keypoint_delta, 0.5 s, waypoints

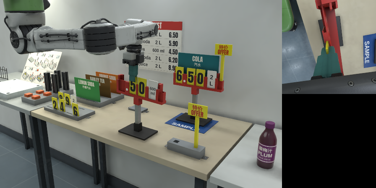R -41 299 1207, -5 100 4, 61 0 79, 3. Base. Camera 1389, -1 30 96, 100 2 0

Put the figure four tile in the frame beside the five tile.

R500502501486500479516500519 B500500500
